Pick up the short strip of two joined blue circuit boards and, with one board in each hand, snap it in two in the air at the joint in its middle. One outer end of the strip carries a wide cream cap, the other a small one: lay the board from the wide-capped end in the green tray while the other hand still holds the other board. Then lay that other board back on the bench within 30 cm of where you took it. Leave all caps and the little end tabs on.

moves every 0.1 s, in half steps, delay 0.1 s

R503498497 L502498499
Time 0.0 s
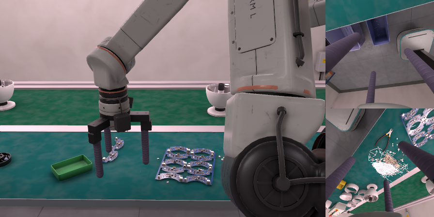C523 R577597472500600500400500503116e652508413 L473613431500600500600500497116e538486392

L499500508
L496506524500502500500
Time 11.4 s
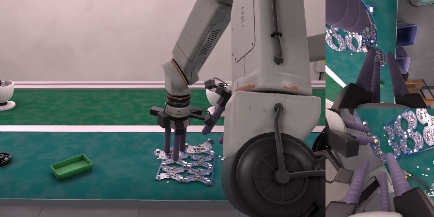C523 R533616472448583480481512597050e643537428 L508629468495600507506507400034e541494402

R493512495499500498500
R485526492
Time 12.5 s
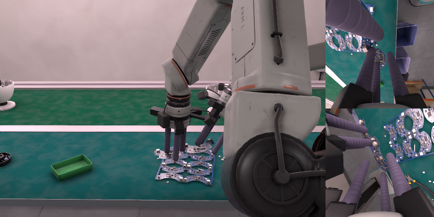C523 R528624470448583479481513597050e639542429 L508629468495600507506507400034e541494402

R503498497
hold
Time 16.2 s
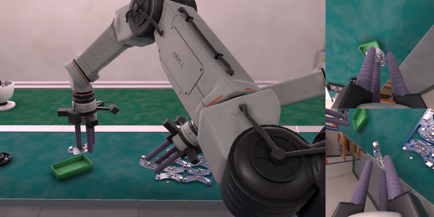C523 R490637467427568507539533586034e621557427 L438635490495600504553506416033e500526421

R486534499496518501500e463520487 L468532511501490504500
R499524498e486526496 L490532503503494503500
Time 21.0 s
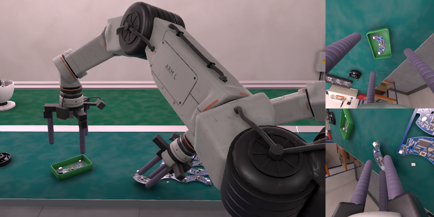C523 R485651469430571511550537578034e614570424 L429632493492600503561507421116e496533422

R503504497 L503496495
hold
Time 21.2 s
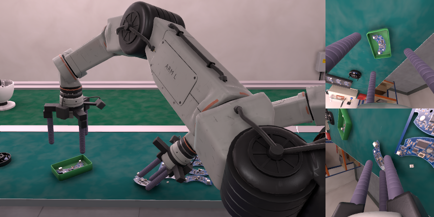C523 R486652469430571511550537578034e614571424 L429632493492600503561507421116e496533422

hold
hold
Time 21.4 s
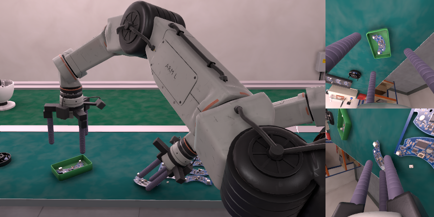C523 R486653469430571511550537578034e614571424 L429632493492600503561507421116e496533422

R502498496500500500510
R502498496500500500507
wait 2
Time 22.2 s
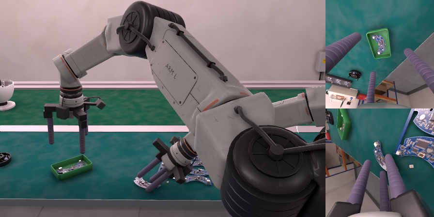C523 R486653469430571511550537578041e614571424 L429632493492600503561507421116e496533422

R513476497
R519468495
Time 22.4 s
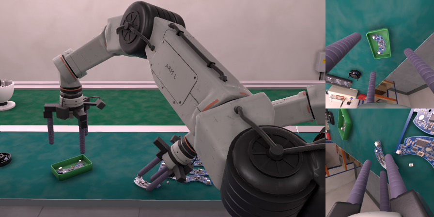C523 R486652469430571511550537578041e615570425 L429632493492600503561507421116e496533422

R525454492
R529438491
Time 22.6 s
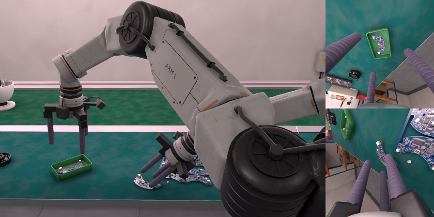C523 R489648469430571511550537578041e617567426 L429632493492600503561507421116e496533422

R530428493500500500540
R530428493500500500540
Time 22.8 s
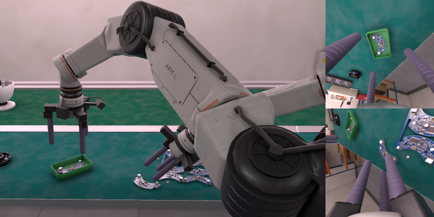C523 R492641468430571512550537578041e621560427 L429632493492600503561507421116e496533422

R528438493500500500540
R521452493500498500540
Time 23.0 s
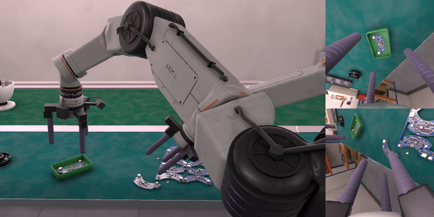C523 R495633468430571512550536578074e625553428 L429632493492600503561507421116e496533422

R513468494498498501535
R506484495
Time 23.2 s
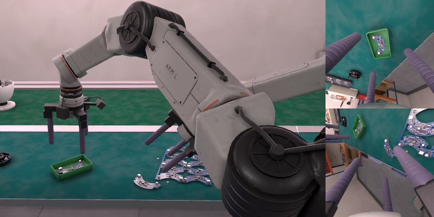C523 R497629467430570512550537579103e628549428 L429632493492600503561507421116e496533422

hold
hold
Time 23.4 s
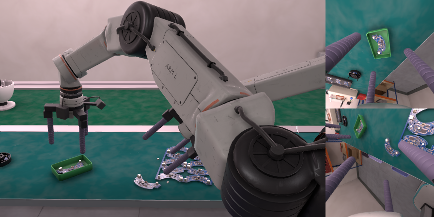C523 R497628467430570511550537578116e629549428 L429632493492600503561507421116e496533422

hold
hold
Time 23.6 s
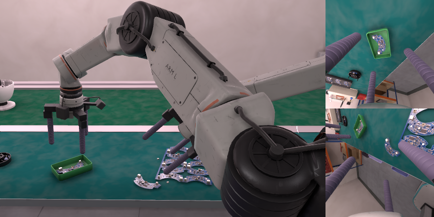C523 R497628467430570511550537578116e629549428 L429632493492600503561507421116e496533422

hold
hold
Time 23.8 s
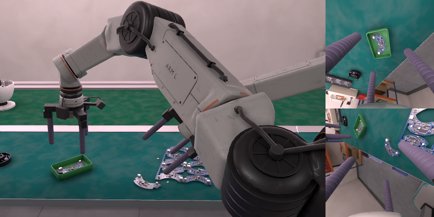C523 R497628467430570511550537578116e629549428 L429632493492600503561507421116e496533422

hold
hold
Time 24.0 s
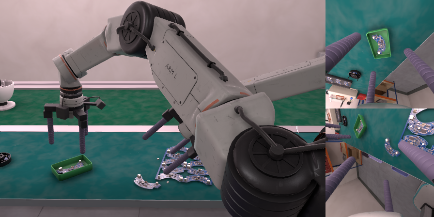C523 R497628467430570511550537578116e629549428 L429632493492600503561507421116e496533422

done
